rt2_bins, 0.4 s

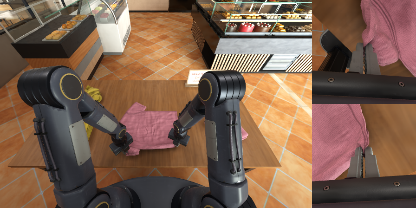R 379 -128 840, 0 0 -100, -49 -87 0, 4. L 321 176 876, -6 0 -100, 71 -70 -4, 2. Base. Head 0 49. Camera 51 0 1592, 66 0 -75, 0 -100 0

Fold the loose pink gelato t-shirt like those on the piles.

0 136 128 132 128 127 76 249 149 127 143 129 120 168 250 128 128 128 128 128
